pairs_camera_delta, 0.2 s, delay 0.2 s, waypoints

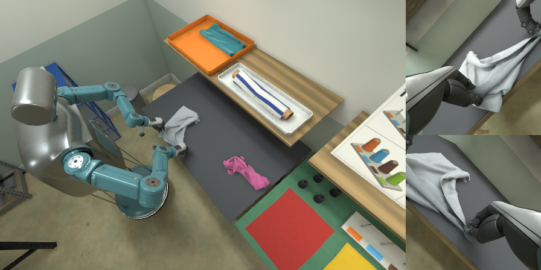R -122 113 1175, 14 48 87, 73 -64 23, 0, tips 13 50 120, 22 51 124, 3 54 125. L -273 -38 1266, 16 47 87, -84 53 -13, 0, tips 14 -43 124, 22 -54 126, 4 -48 126. Base. Camera 1073, -13 -49 -86

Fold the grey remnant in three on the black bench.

R: position x=+20 y=-2 z=+0 rotation rx=-0.1 ry=+0.3 rz=-0.3 thumb thumb_x=+7 thumb_y=+23 thumb_z=-14 index index_x=-2 index_y=-18 index_z=-10 middle middle_x=+1 middle_y=-11 middle_z=-6 | L: position x=+17 y=-1 z=-1 rotation rx=+0.3 ry=+0.5 rz=-0.4 grip=+1 thumb thumb_x=+6 thumb_y=-36 thumb_z=-20 index index_x=-3 index_y=+26 index_z=-13 middle middle_x=+1 middle_y=+13 middle_z=-8 | base forward=-1 left=+0 turn_left=+0.0
